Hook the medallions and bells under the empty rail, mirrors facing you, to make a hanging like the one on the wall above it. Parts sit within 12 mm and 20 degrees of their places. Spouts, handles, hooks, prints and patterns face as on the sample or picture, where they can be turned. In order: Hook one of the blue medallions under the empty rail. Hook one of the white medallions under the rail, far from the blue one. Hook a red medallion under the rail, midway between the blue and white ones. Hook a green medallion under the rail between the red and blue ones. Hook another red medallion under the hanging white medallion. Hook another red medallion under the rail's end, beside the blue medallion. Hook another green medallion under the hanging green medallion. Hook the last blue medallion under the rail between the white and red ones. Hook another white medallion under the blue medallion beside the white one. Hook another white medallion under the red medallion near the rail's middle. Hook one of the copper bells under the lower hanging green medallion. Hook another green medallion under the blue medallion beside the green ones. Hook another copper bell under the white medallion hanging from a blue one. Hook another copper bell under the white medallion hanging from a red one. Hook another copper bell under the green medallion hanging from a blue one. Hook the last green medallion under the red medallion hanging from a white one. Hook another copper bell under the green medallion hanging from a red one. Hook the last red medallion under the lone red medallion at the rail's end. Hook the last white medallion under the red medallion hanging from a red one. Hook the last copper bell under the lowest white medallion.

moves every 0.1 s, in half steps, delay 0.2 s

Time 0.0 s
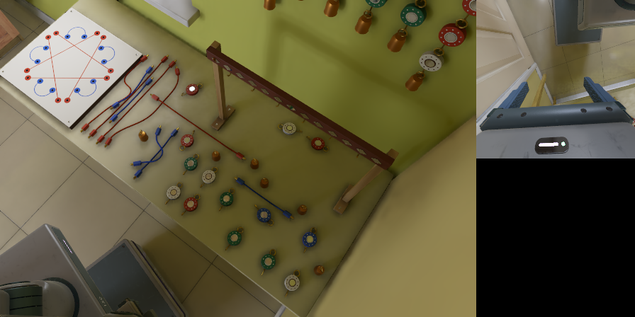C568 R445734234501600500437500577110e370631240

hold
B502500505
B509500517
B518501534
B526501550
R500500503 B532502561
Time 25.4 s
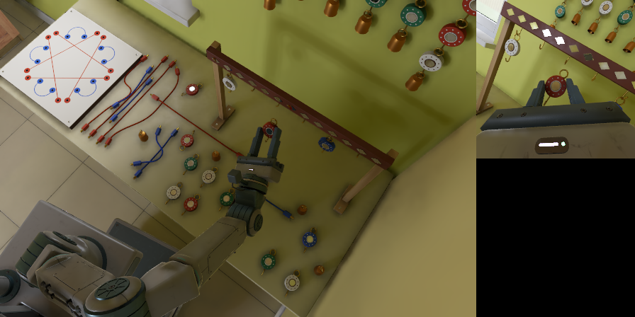C568 R516705349527487595576442470041e449663244

hold
hold
R502500501
hold
hold
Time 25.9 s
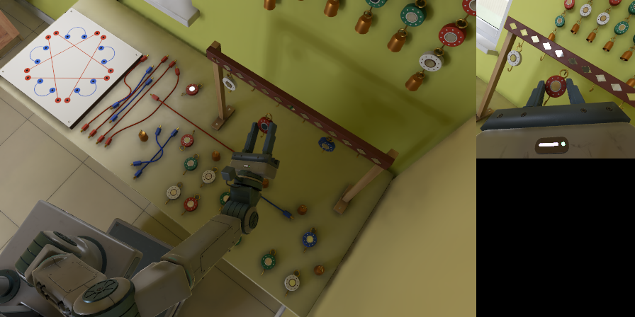C568 R514701349527486595576442470041e446660243

R508496515495500509500
R518492528489498517500
R520494532490500512500
R518500525497500503500
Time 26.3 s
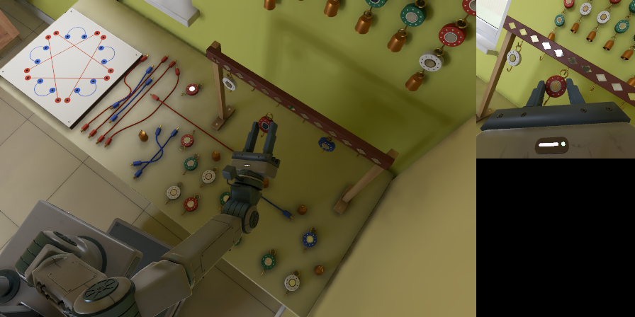C568 R515701352527490596578445472041e446659246

R515508520508500494500
R514512517519500487500
R513514516525500482500
R511516512528500479500
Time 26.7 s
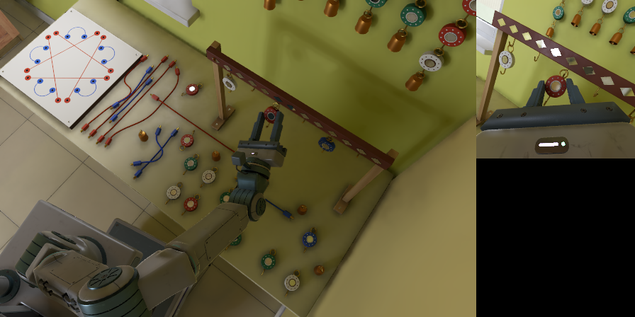C568 R519701357527491596579446473041e449661248

R510518510528502479500
R508514509525502482517
R504506508515500489500
hold
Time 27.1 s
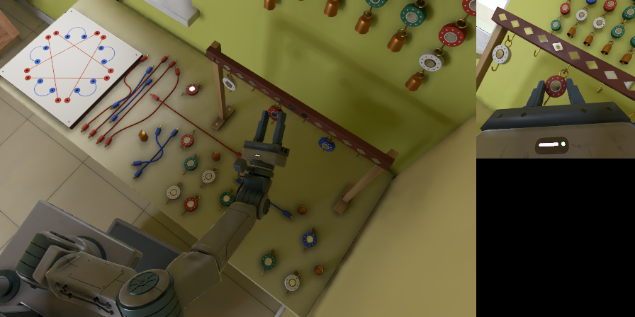C568 R521705359524465591570441459041e463679248

hold
R498500496
R488504480
R477506462499500502500
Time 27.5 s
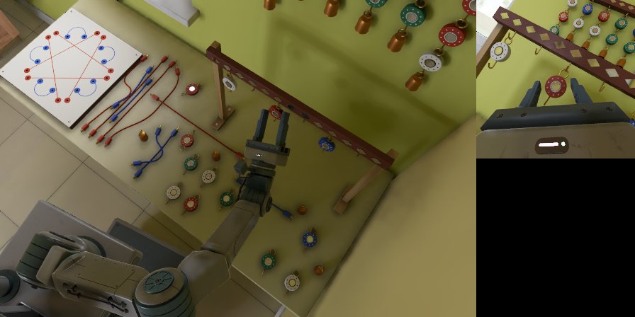C568 R521705360522461589568441457058e464681248

R468514450492496504500
R466522451481492507500
R465530455472488515500
R467536462465484523500
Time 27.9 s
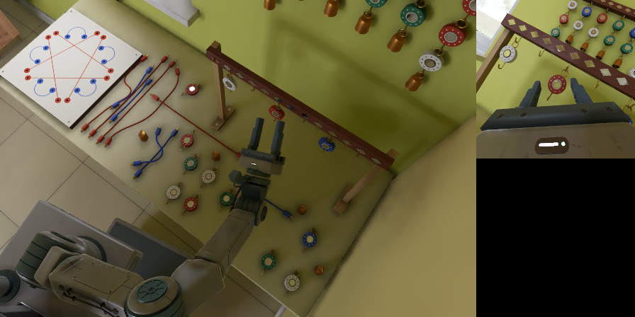C568 R516707352521465591570440461058e458675242

R470538467462484531500e450444500
R473540470462486533500e454446511
R472542471461488535500e457448524
R471544476459490536500
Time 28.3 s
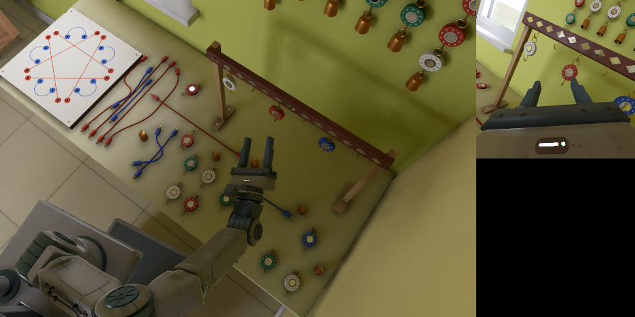C568 R510714345516490598581445481058e450665241

R472544477459494536500
R474544478459498536500
R477546478458502538500
R477548478457506537500
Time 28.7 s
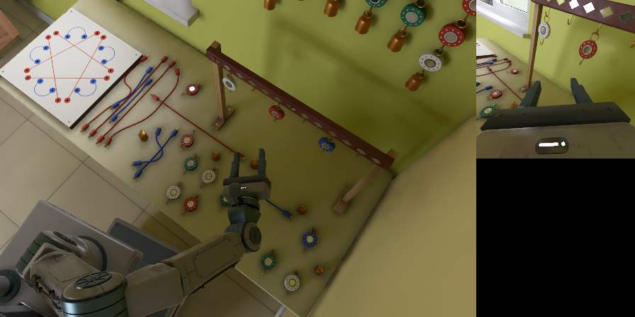C568 R504724338507526596595469502058e440653249

R475548480457510537500
R475548480456514534500
R475548480456516531500
R477550481453520529500
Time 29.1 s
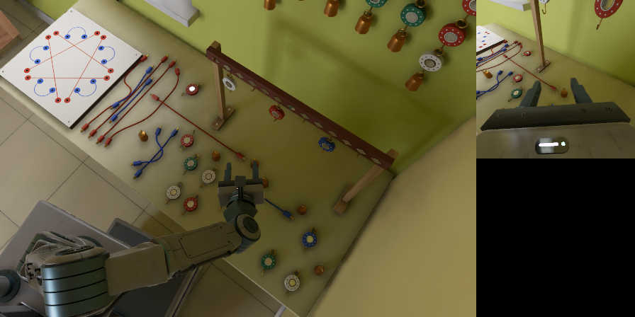C568 R499735333501556583600496501058e434647260

R478552482453522526500
R478552482454524521500
R480550481453526519500
R481550482453526516500
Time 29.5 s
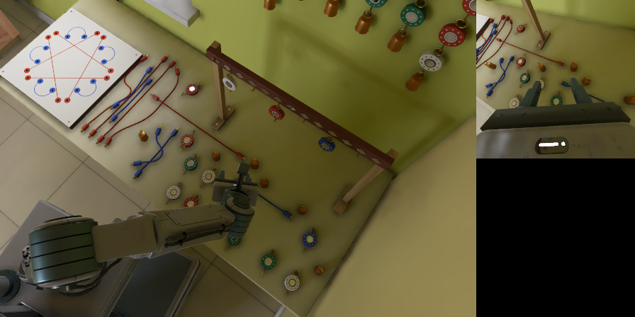C568 R494746329498580560598514485058e430644271

R482552485454526511500
R483554486454524506500
R483556486453524503500
R487558487456522503500
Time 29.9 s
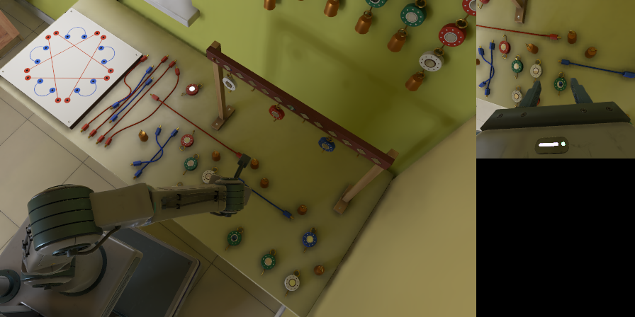C568 R490757325498595531591514461058e429644284

R490552490466514500500e514520558
R494542495477504499500e514518540
R497524497488500498500
hold
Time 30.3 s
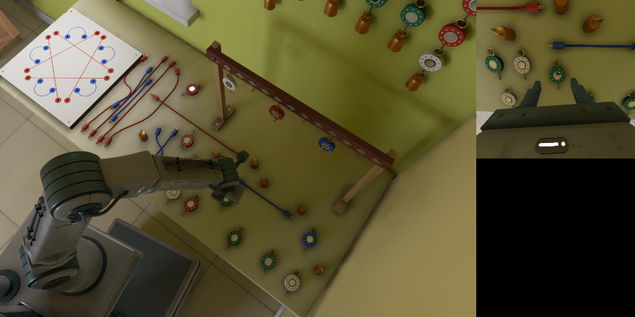C568 R488767323500600505586503448058e431647295

hold
hold
R501526498
R502548494
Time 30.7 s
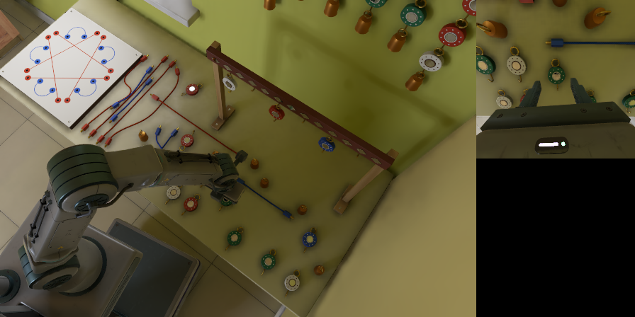C568 R487770323500600500586500448058e432648297

R504552495
R501538498
R499524502
R498514499500502500479
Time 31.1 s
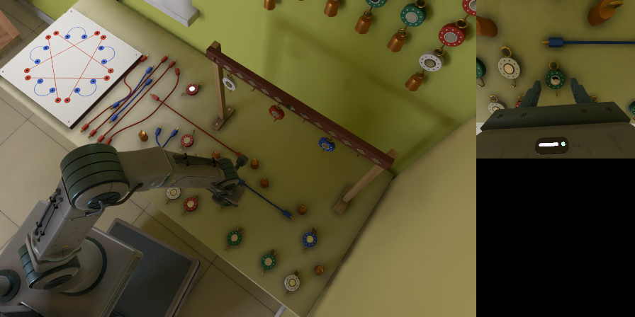C568 R488779322500600500586500448058e437653300

R498506499
hold
hold
R500500500
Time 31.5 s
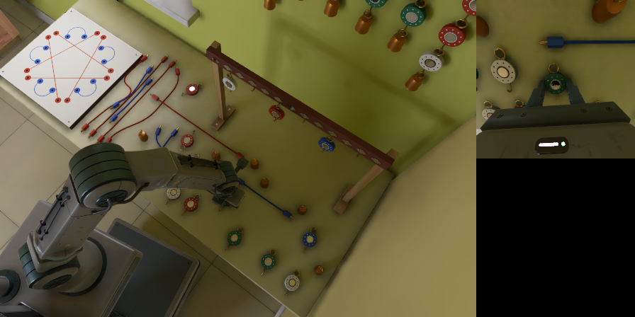C568 R488781322500600500585500447041e438654301

R500488500500500500496
R502470501
R506444502505500497500
R514424502512500492500
R524408502520500485500
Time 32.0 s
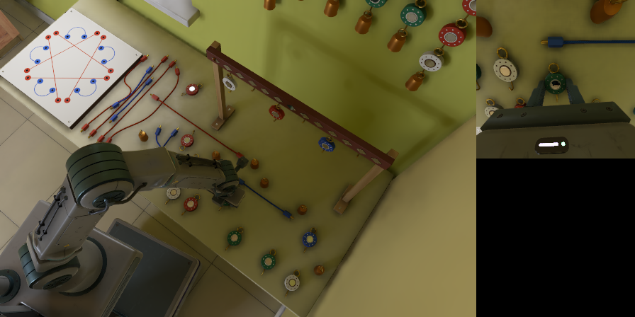C568 R488777322501600500585500448041e434651299

R533400507528502479500e451456434
R540398508532504477500
R545398509533504476500
R548400511536504475500
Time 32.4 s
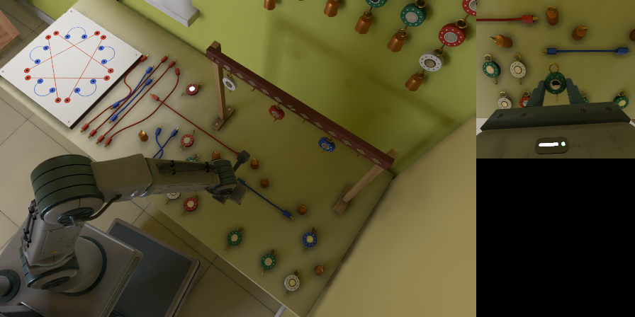C568 R494757323513598517584498447041e424641286

R549402512536502475500
R552406512536502475500
R553408515536504475500
R553412518536504475500
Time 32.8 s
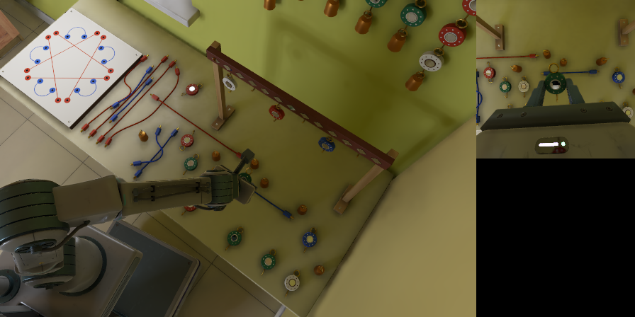C568 R504736326530586540583498444041e416637276

R552414519536502475500
R555420522536502475500
R558424524536502475500
R560432531538502477500e531512471
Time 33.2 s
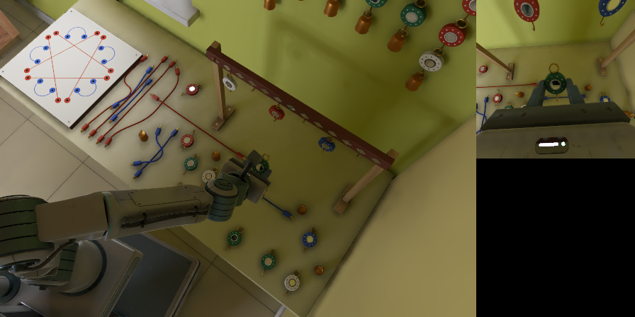C568 R515717329545566560581498442041e415636271

R559440536535502477500e541518472
R552462535527502480500
R537484533519502487500
R521496522
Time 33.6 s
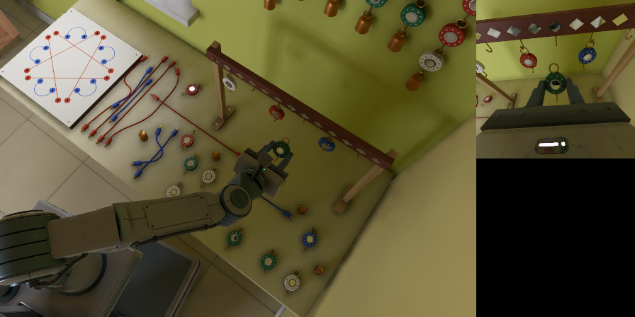C568 R527703336555541573580500440041e423640266

hold
R499498502
hold
hold
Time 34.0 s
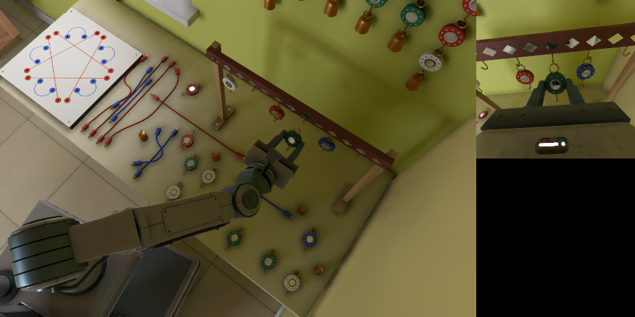C568 R531702340557535575580500440041e426641266

R502498507497498503500
R507496514495498506500
R513498519
R515502520500500500500
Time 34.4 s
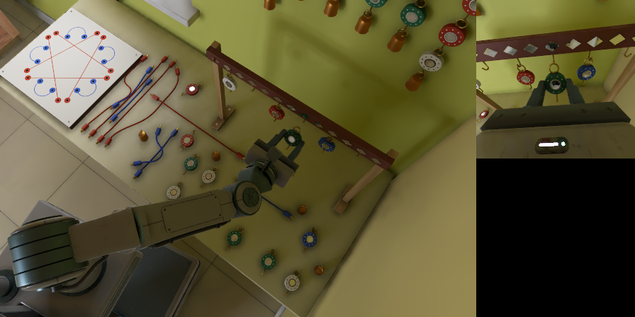C568 R532702342555537575580501441041e427642266

R515508520509500492500
R515510520517500486500
R513514516525500482500
R511516515528500479500
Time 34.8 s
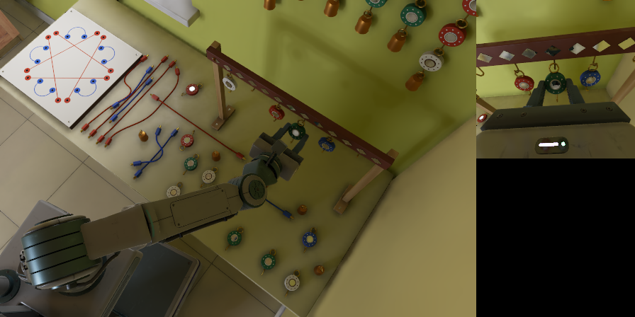C568 R534703345556533576580501441041e430643267

R511514512528502479500
R509510508524502481517
R505504504516500487500
hold
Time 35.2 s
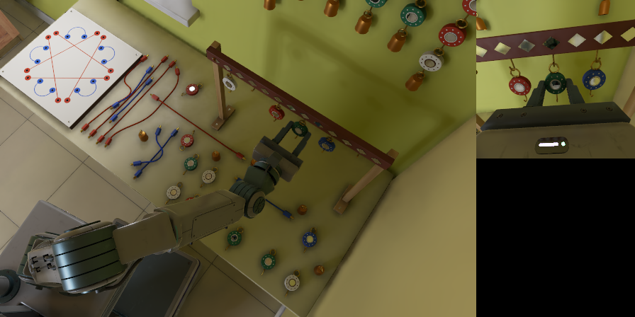C568 R537706349560507580580501440055e441651265

hold
R497500497
R487500481e487492487
R471500466497500500500e475484480
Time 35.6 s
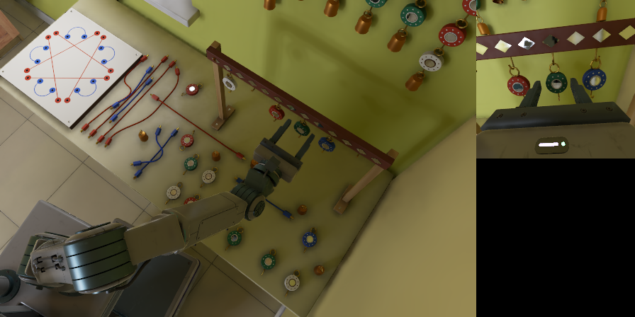C568 R537706349559503580581501441058e442652265

R453506463490492500500e466476482
R441516474478484495500
R438526490462474484500
R435530503451464472500
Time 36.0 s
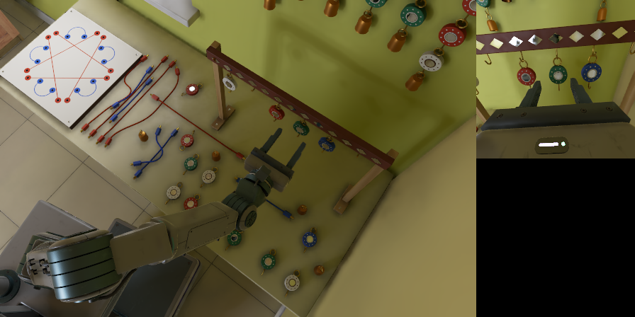C568 R528708342555509583584495445058e436647262

R433536515446458465500
R435538519448456462500
R434540523452452460500
R434540523455450460500
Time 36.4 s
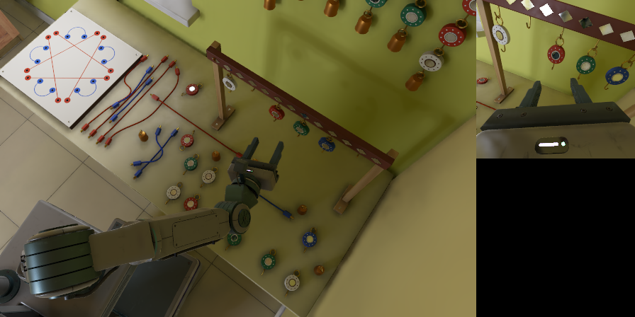C568 R514715344535530589589458479058e430643264

R433542528459448458500
R432544529462448458500
R433548530465446458500
R432548532465446458500
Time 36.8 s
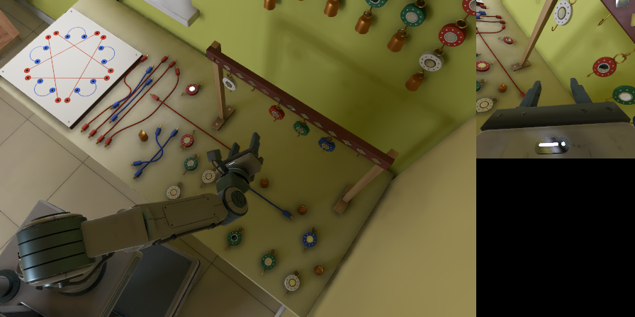C568 R499725349515550585570433527058e428642269

R434548533468446458500
R432548535468444458500e495498525
R434550533466444459500
R436552533466444459500
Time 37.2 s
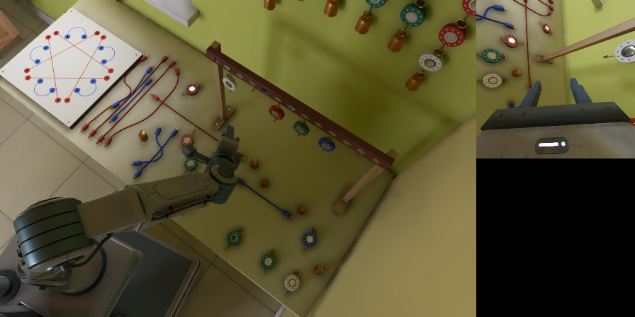C568 R485735356501567574527429565058e427642274

R438552534468442460500
R441552534465442463500
R443552531464442465500
R446552531462440468500
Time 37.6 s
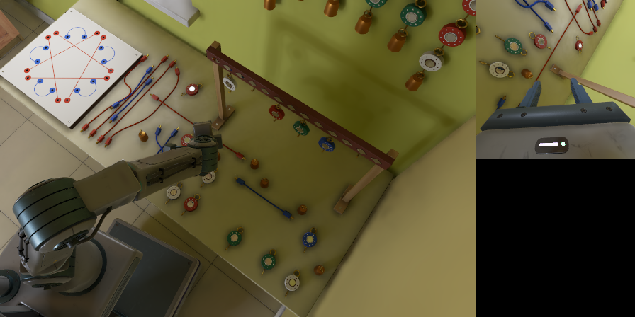C568 R472746364496584554476447581058e426642284

R449554528460438472500
R451554527461438475500
R456558525458438481500
R461558522457442486500
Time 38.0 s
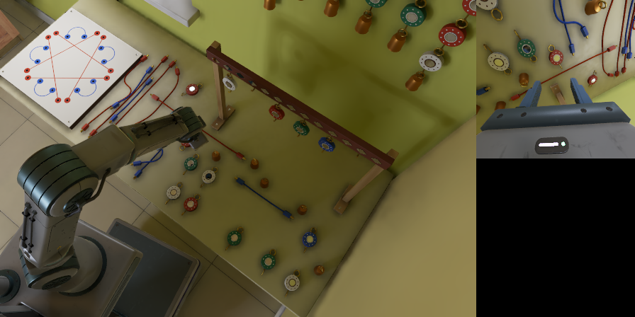C568 R462756369496595530436475573058e424643295

R474554515466464490500
R484544507478486495500
R493524502490498500500
R499508502
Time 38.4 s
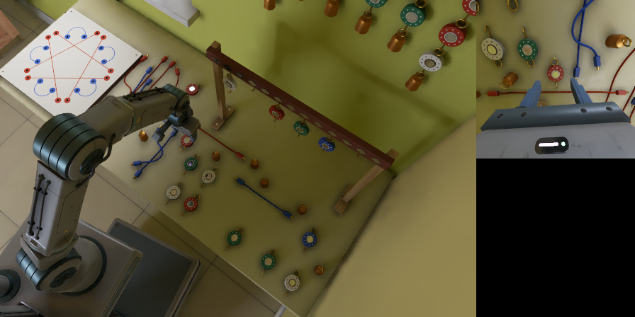C568 R454769373500600502414499551058e423652315

R498500499500502500500
hold
hold
R503524500
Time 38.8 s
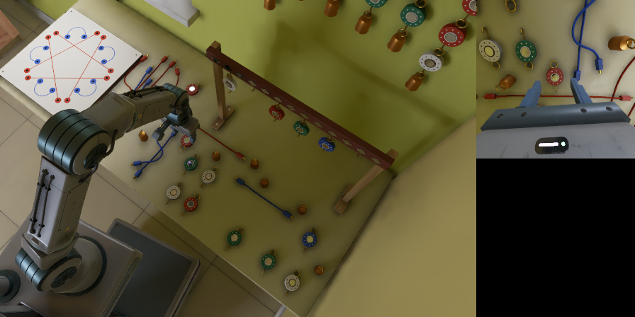C568 R454770374500600500414500551058e423652316

R506548502
R506552502
R502538501
R498524499
